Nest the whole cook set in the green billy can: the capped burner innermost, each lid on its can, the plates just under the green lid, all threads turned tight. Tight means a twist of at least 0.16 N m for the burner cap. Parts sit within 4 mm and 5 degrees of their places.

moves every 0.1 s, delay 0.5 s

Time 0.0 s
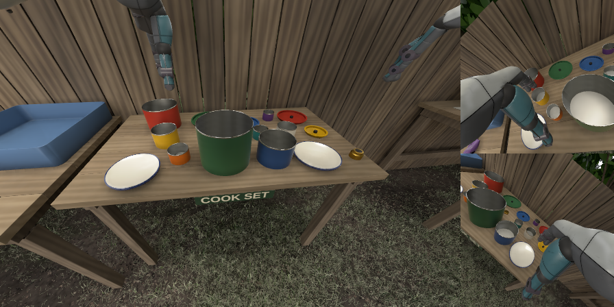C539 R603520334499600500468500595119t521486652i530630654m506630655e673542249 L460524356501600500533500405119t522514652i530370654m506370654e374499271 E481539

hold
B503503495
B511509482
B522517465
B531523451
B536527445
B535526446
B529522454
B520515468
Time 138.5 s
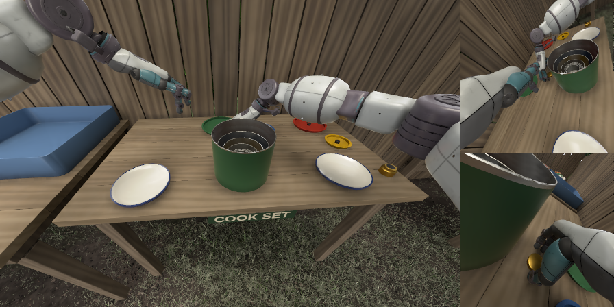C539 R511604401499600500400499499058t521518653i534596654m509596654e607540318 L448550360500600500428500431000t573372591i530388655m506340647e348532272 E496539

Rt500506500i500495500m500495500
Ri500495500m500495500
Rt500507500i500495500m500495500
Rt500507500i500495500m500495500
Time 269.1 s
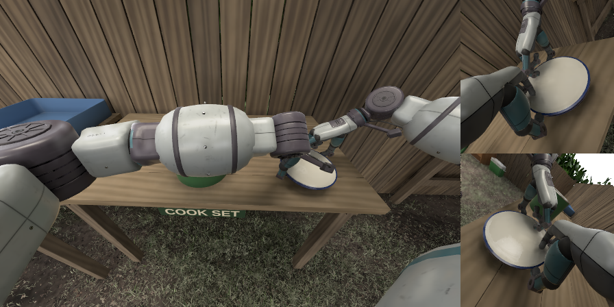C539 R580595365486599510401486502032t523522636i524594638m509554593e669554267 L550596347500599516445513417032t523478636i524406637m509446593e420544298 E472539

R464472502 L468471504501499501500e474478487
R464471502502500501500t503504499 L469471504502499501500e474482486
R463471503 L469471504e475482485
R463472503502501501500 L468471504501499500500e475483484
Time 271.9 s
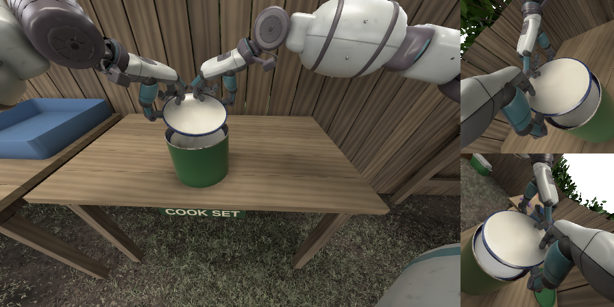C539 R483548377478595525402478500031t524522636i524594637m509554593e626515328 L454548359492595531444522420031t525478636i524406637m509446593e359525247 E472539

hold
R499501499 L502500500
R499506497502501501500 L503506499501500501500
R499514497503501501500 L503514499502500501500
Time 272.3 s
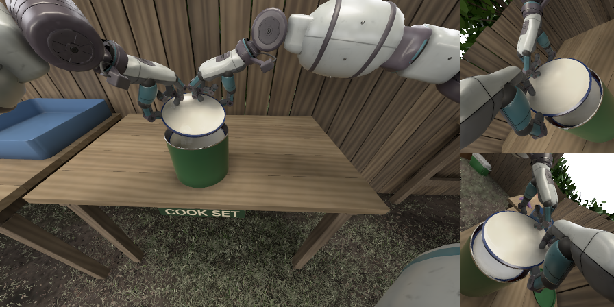C539 R483548377478594525403478499031t524522636i524594637m509554593e626515329 L454548359492594532444522420031t524478636i524406637m509446593e359525247 E472539

R499521497 L503521499
R498524498 L503525500501499500500e499510500
R498521499500500500500 L502521500
R499514498 L502514500
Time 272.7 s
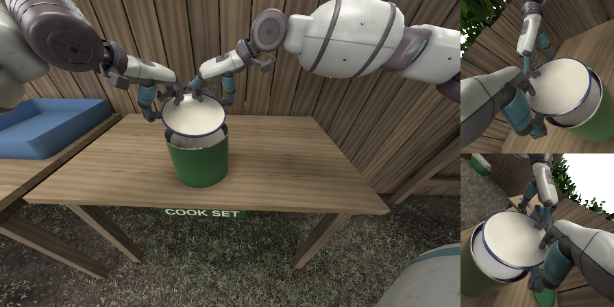C539 R483549377478594525403477500031t524522636i524594637m509554593e627516328 L454549359492594532444522420031t524478636i524406637m509446593e359526247 E472539

R499508498 L503508500500500500500
R499507498 L503507500
hold
hold
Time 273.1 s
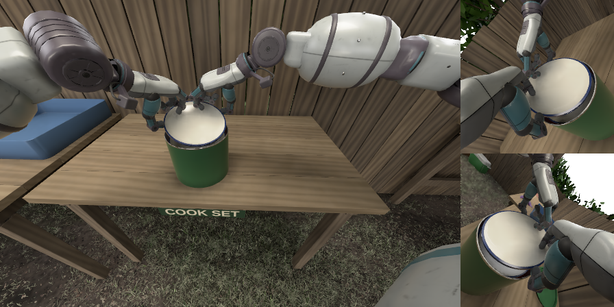C539 R483558377477594527403477499031t523522636i524594637m509554593e628518328 L454558359490594534444523420032t524478636i524406637m509446593e358530246 E472539

hold
hold
R515499508 L487499491
R528499515t503504499 L473499484
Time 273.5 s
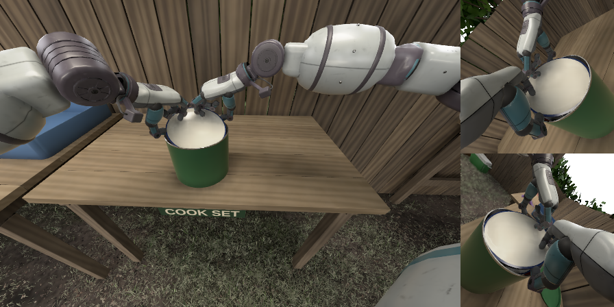C539 R483562377477593527403477499031t523522636i524594637m509554593e628519328 L454562359490594534444523420032t524478636i524406637m509446593e357532246 E472539

R523499511t501500500 L477499487t500499500
R508498504t499497501 L492498495t499502501e496495491
R500494502498500499500t498497501e496499503 L499494501497500499500e500491500
R499487502496500497500e494498505 L500487502495500498500t499502501
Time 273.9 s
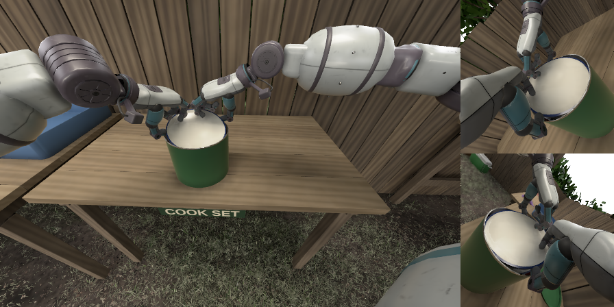C539 R485562378477593527403477499029t525524635i524594637m509554593e629520327 L452562357490594534444523421030t525476635i524406637m509446593e356532243 E472539

R500482501494500497500t499499500e491494506 L500481501494500497500
R499479501494500497500 L500478500494500497500
R500483501495500497500 L500483500496500497500
R500490500497500498500 L500490500497500498500
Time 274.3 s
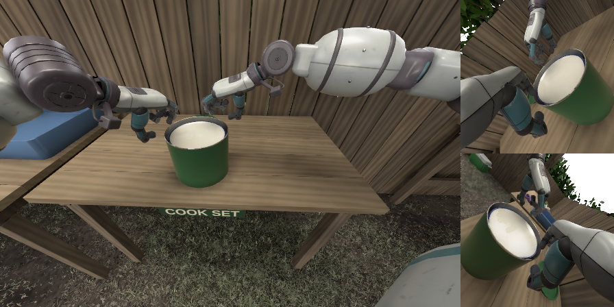C539 R491560381477594526403477499030t525524636i524594637m509554593e632522325 L446561354491594533444523420030t524476635i524406637m509446593e353532238 E472539

R500495501 L499496501
R500497501499501499500 L500497501
hold
R500499500500500500500
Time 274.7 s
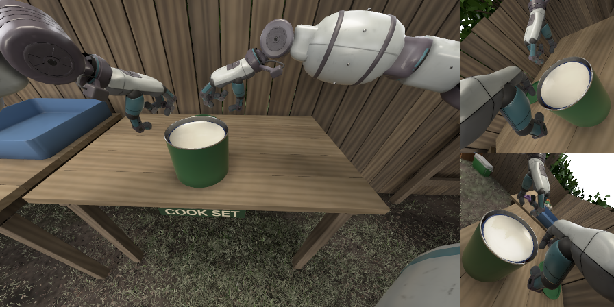C539 R491553381481597518402481501031t524523636i524594637m509554593e629518327 L446553354495597526445519419031t524477636i524406637m509446593e355527240 E472539

R500500500 L499500500499500500500
hold
hold
B501501500
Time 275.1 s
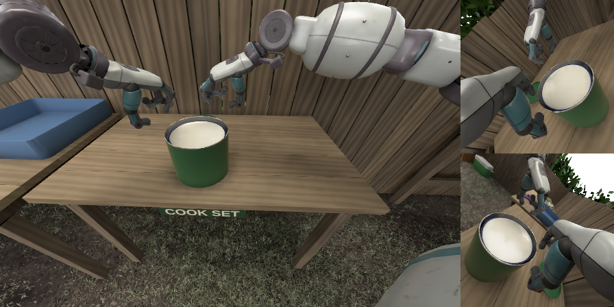C539 R491551381483597517402482502031t524523636i524594637m509554593e628517327 L446551354496597524445518418031t524477636i524406637m509446593e355526240 E472539

B509505500
L500500500 B522512500
B533519500
B538522500
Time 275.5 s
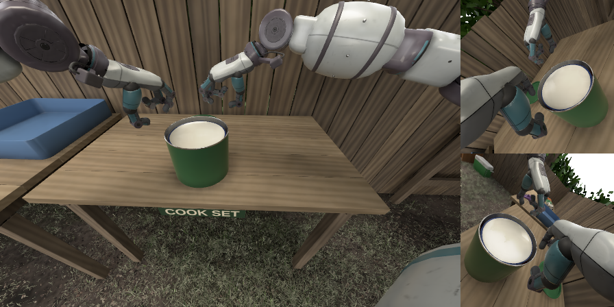C539 R491551381483597517402482502031t524523636i524594637m509554593e628517327 L446551354496597523445517418031t524477636i524406637m509446593e355526241 E472539

L496503502500500499500 B534520500
B521513500
L505496497
hold
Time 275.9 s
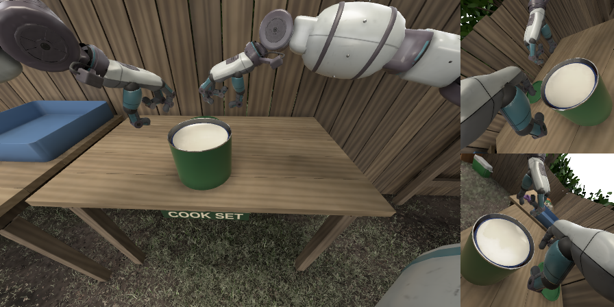C539 R491551381482597517402481502031t524523636i524594637m509554593e627517328 L446551354495597524445517418031t524477636i524406637m509446593e354526241 E472539

hold
hold
hold
hold
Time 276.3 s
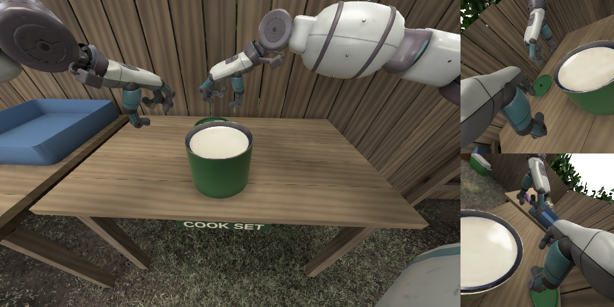C540 R491551381483597517402483502031t524523636i524594637m509554593e629517327 L446552354497597523445518418031t524477636i524406637m509446593e356526240 E472539

hold
hold
hold
hold
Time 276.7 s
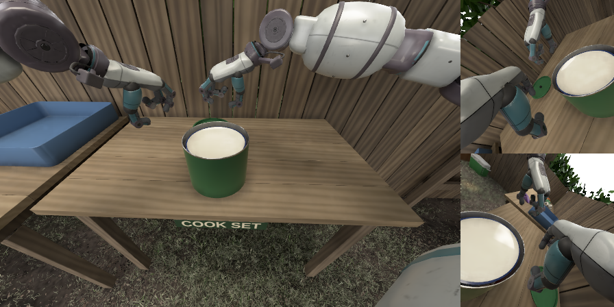C539 R491551381483597517402482502031t524523636i524594637m509554593e628517327 L446551354496597524445518418031t524477636i524406637m509446593e355526240 E472539

R497507508499502499500t501503498i501497498
R495513517499504499500t500506498i501494498
R492521528498507498500t500509498i501491498
R490527536497509497500t500501499i500499499
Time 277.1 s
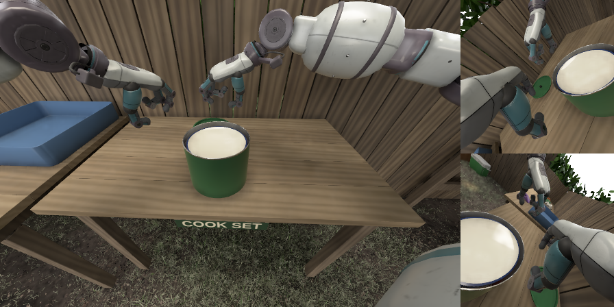C539 R491551381483597517402482502031t524523636i524594637m509554593e628517328 L446551354496597524445518418031t524477636i524406637m509446593e355526241 E472539

R488532541497510497500t501505498i501496498m500500498
R487534543497510497500t500496500i500498500m499500500
R488534543497510497500t500501500i501496501m500500501e471504518
R488533543497511497500t500502500i500497501e469506518
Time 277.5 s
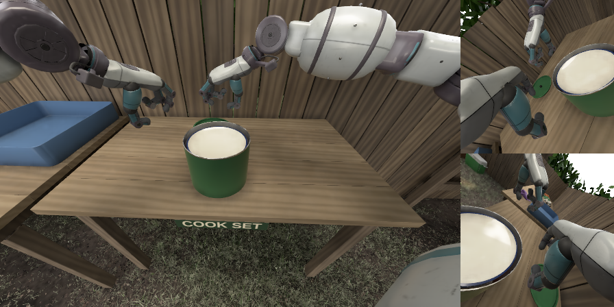C539 R489556388485598516402484508023t524528634i525588635m509554593e624516330 L446551354496597524445518418031t524477636i524406637m509446593e355526241 E472539

R488534544497511497500t500504500
R488534544497511498500t500504500i500499500
R488534544497511498500t500504499i501495498m500500498
R488533543497511498500t500499500i500500501m499500500
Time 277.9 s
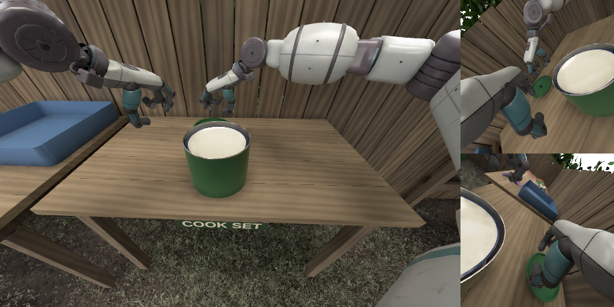C539 R484570406492599511403489523021t524528633i525585635m508554592e612517338 L446551354496597524445518418031t524477636i524406637m509446593e355526241 E472539

R488531542497511498500t500499500i500499500
R490529538498510498500t500500501i500503501m500500501
R493522527499507499500
R496514517500505500500t500501500i500501500
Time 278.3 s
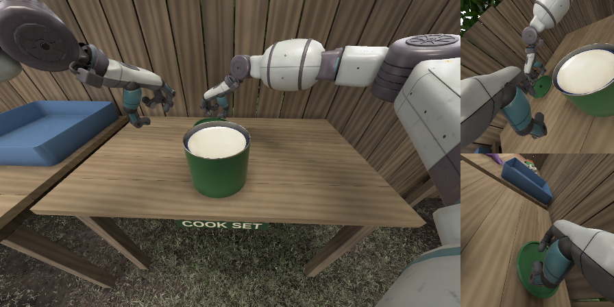C539 R479585424497600506408495539014t524533633i526582635m509554593e596519346 L446551354496597524445518418031t524477636i524406637m509446593e355526241 E472539

R498506509500503500500
R499503504
R499502502
hold
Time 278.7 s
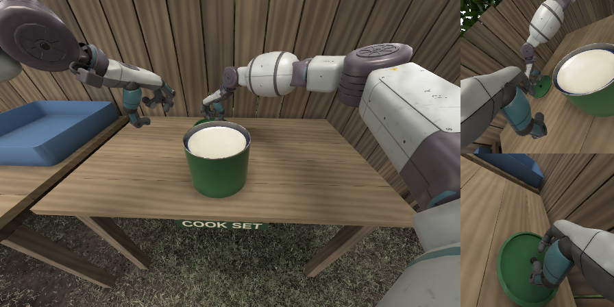C539 R475597439500600500414500551014t524534633i526582635m508554593e581524351 L446551354496597524445518418031t524477636i524406637m509446593e355526240 E472539

R500500501
hold
hold
hold
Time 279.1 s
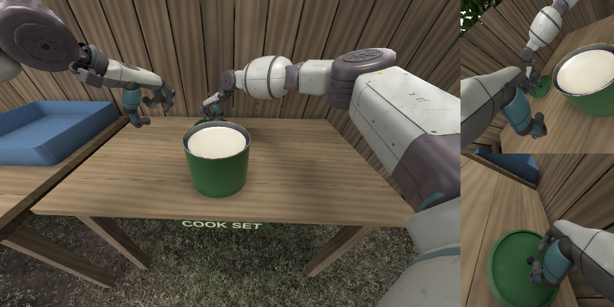C539 R474599442500600500415500553014t524534633i526583635m509554593e578525352 L446551354496597524445518418031t524477636i524406637m509446593e355526241 E472539

R498508498500501500500
R496516497
R496518497
R498514498
R500511499
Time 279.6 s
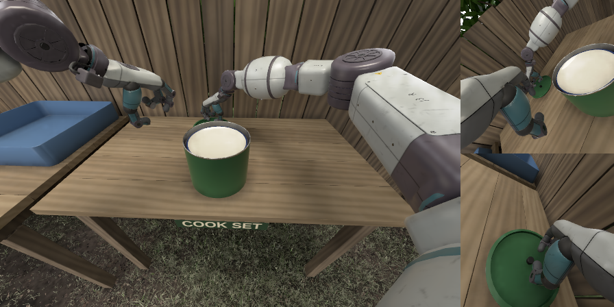C539 R474599442500600500415500553014t524534633i526583635m509554593e578525352 L446551354496597524445518418031t524477636i524406637m509446593e355526241 E472539

R500509500
hold
hold
hold
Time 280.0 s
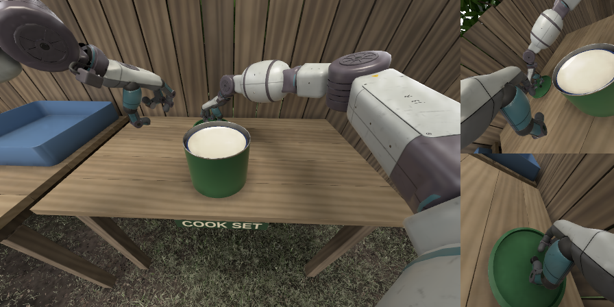C539 R473605441500600500416500554014t524534633i526583635m509554593e577527352 L446551354496597524445518418031t524477636i524406637m509446593e355526241 E472539

hold
Rt500503500i500497500
Rt500505500i500495500
hold
